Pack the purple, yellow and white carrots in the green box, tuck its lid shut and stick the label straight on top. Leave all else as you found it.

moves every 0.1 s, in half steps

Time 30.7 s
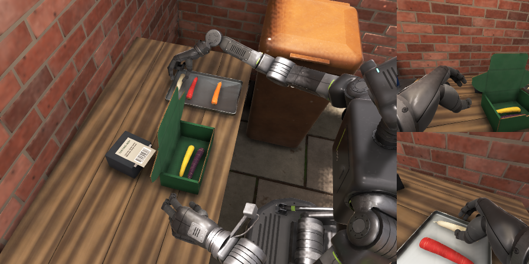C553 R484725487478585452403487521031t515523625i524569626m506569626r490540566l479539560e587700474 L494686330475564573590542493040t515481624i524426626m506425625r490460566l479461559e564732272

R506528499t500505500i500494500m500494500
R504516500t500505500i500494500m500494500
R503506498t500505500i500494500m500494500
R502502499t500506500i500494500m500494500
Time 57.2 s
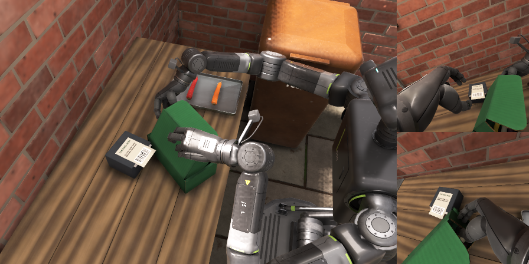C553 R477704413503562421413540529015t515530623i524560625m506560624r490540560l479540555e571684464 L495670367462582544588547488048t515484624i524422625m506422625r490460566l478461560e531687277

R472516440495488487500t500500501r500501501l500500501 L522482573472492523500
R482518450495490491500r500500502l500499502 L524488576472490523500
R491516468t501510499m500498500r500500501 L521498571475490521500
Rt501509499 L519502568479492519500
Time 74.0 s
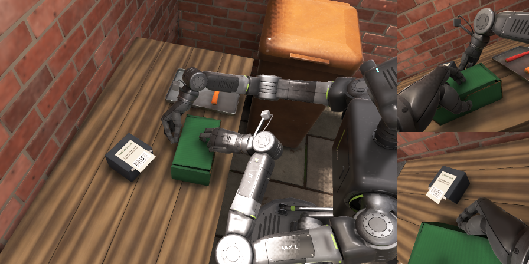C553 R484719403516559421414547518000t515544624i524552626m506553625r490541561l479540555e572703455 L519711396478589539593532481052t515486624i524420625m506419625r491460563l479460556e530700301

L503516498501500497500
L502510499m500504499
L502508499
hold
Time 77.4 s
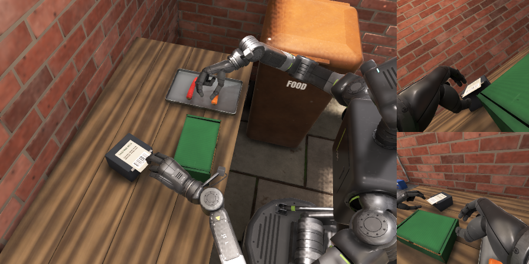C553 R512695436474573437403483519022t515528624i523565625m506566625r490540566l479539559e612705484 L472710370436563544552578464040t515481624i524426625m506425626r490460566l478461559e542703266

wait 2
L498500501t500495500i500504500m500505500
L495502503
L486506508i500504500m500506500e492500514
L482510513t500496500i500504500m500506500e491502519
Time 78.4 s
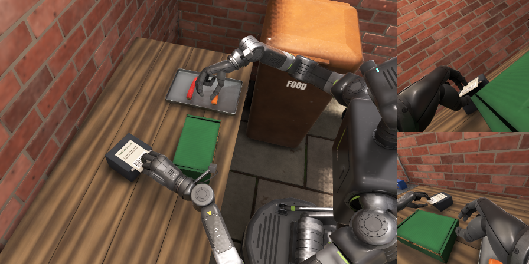C553 R512695436474573437403483519022t515528624i523565625m506566625r490540566l479539559e612705484 L465714375436563544552578464022t515473624i524434625m506438625r490460566l478461559e540705272

L486502508i500504500m500504500
L493500504t500496500i500504500m500504500
Lt500496500i500504500m500505500
Lt500496500i500504500
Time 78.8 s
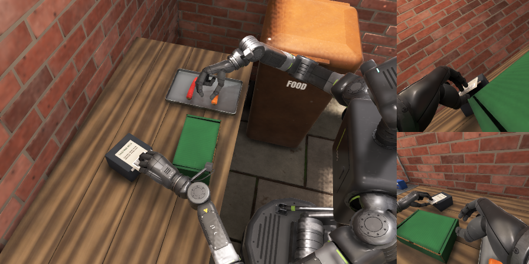C553 R512695436474573437403483519022t515528624i523565625m506566625r490540566l479539559e612705484 L463715377436563544552578464013t515469624i524439625m506443625r490460566l478461559e539705274

Lt500496500i500505500m500505500
Lt499496500i500505500m500505500
Lt499496500i500505500
Lt500495500i500505500m500500499
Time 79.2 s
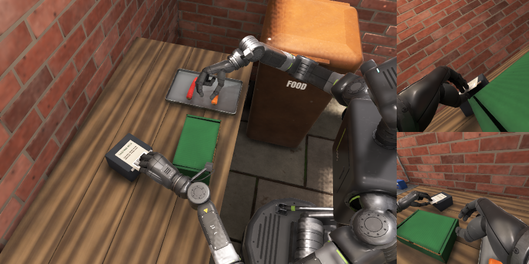C553 R512695436474573437403483519022t515528624i523565625m506566625r490540566l479539559e612705484 L463715377436563544552578464005t515466625i524445625m506447626r490460566l478461559e539705274

Lt500498499i500502500m500502499
Lt500494498i499501499m500504498r500500499
Lt501491497i499502498m499507498r500500497l501500497
Lt500492498m499505498
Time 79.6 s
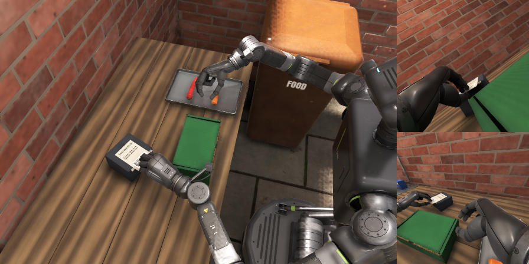C553 R512695436474573437403483519022t515528624i523565625m506566625r490540566l479539559e612705484 L463714377436563544552578464003t515465624i523448625m507447626r490460565l479461559e539705274

Lr500500497
L497498499t501493498r500500497l500500498
L496492500t501492497m500506497l500500498
L494480501t501490497i499502500r500500497l500499498
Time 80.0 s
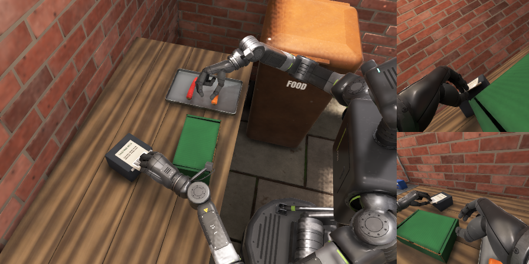C553 R512695436474573437403483519022t515528624i523565625m506566625r490540566l479539559e612705484 L463714377436563545552578464000t515462624i523448624m506448625r490460562l479461555e539705274

L491472505i499503499m500506497r500499497l501499498
L490460506l501499498
L491448508i499504498m499506497r500499497l500499498
L494434510501502502500l500499498
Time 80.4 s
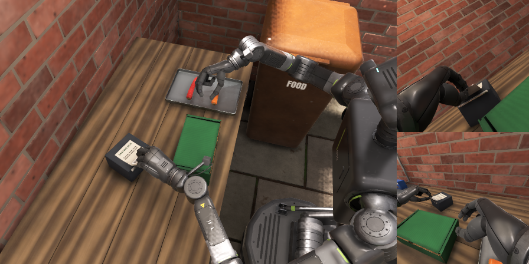C553 R512695436474573437403483519022t515528624i523565625m506566625r490540566l479539559e612705484 L461706378436563544552578464000t515460623i523448624m507449625r490459559l479459553e536700275

L499430514501506502500r500499498
L508428518501512502500e482446501
L517434520502518499500
L528444516503524501500m500505498r500499499
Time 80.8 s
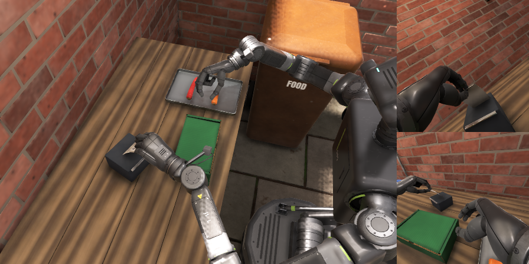C553 R512695436474573437403483519022t515528624i523565625m506566625r490540566l479539559e612705484 L462693382439562549549578461000t515460623i523448624m506449625r490459557l479459552e532690276

L537460511503530501500
L541476503504536502500
L545484501504538502500
L547490498505538501500
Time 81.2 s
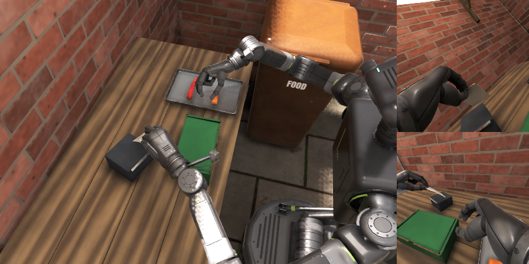C553 R512695436474573437403483519022t515528624i523565625m506566625r490540566l479539559e612705484 L470687384452561563538580453000t515460623i523449624m506450625r490458556l479459551e533684271

L547488498505538501500
L546492499504540500500
L545494501503540501500
L547496505504538502500
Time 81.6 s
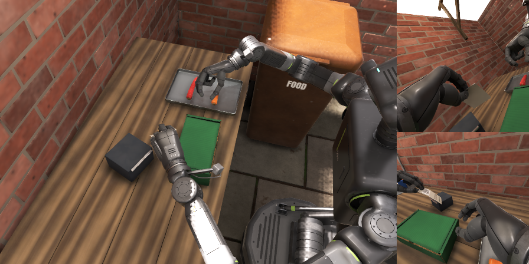C553 R512695436474573437403483519022t515528624i523565625m506566625r490540566l479539559e612705484 L480686385471558576523581447000t515460623i523449624m506450625r490458556l479459551e534678267

L549500508504538502500
L551502512505540501500
L553504515504540500500
L552506518503538501500
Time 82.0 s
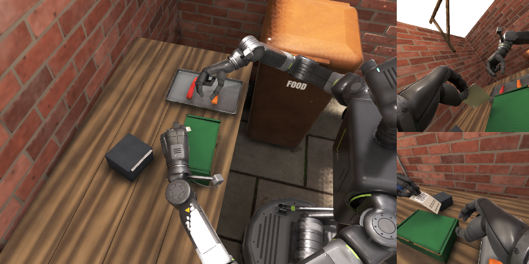C553 R512695436474574437403483519022t515528624i523565625m506566625r490540566l479539559e612705484 L491686388492555583507583445000t515460623i523449624m506450625r490458556l479459551e533676268

L551506519504538502500
L546506515504534502500
L539506512503530501500t499493498i500504499m499504498r499499499
L530502508503522501500
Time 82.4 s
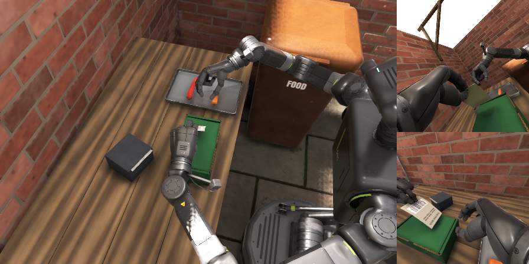C553 R512695436474573437403483519022t515528624i523565625m506566625r490540566l479539559e612705484 L501688391511553584493585447000t515461624i523449624m506450625r490458556l479459551e531677273

L519500505502514499500
L510498501500508500500
L504498500
hold
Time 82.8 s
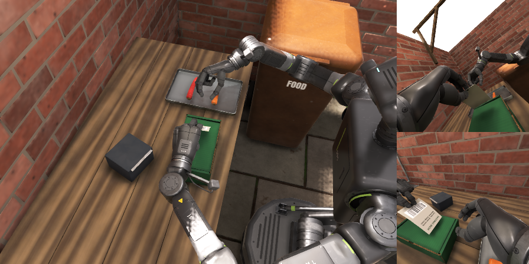C553 R512695436474573437403483519022t515528624i523565625m506566625r490540566l479539559e612705484 L503688392517553583489585448000t515461624i523449624m506450625r490457556l478458551e530676276

hold
hold
hold
L502502499
L501506497
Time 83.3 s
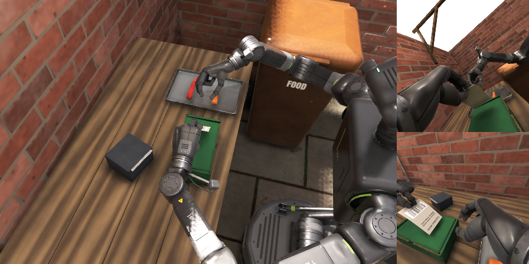C553 R512695436474573437403483519022t515528624i523565625m506566625r490540566l479539559e612705484 L503688392517553583489585448000t515461624i523449624m506450625r490457556l478458551e530677276

R500500493 L501514497
R498502485 L500520496
R495506473 L500528493
R495510464 L498530489
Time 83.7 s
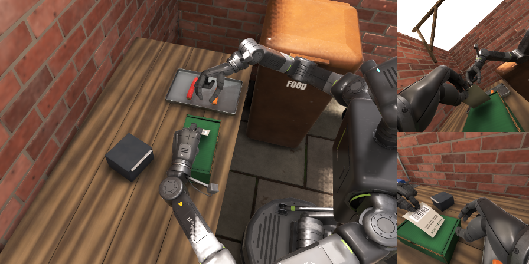C553 R511696432474574437403483519022t515528624i523565625m506566625r490540566l479539559e611705484 L503694391517553583489585448000t515461624i523449624m506450625r490457556l478458551e530679276

R493512453 L498530485
R493514444 L499528482
R492516442 L500526484
R492518442 L499526487t499492497i499505498
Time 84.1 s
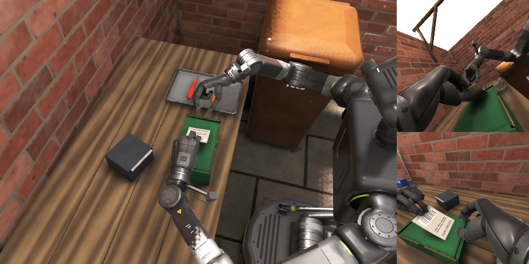C553 R509700422474573437403483519022t515528624i523565625m506566625r490540566l479539559e606709480 L502700388517553583489585448000t515461624i523449624m506450625r490457556l478458551e531682274

R491516445498502501500 L499526487
R492516451 L499524487
R494520459 L500522488
R496522465 L499518491
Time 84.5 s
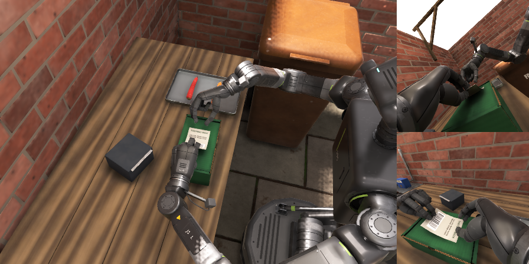C553 R507704412474573437404483520022t515528624i523565625m506566625r490540566l479539559e602713475 L502705386517553583489585448000t515461624i524450624m506450625r490457556l478458551e532685274

R496522474 L500512493
R499522482 L501508495
R500520488
R499516491
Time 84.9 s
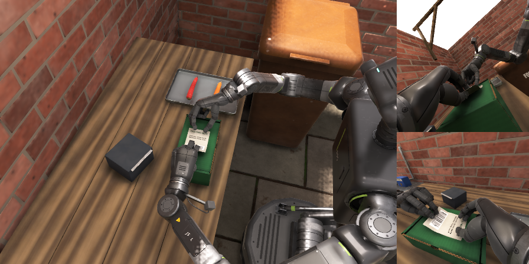C553 R507708409474573437404483520022t515528624i523565625m506566625r490540566l479539559e601716473 L502707385517553583490585448000t515461624i524450624m506450625r490457556l478458551e533686273

R500514496
R501512497
hold
R502506499502500499500m500500501
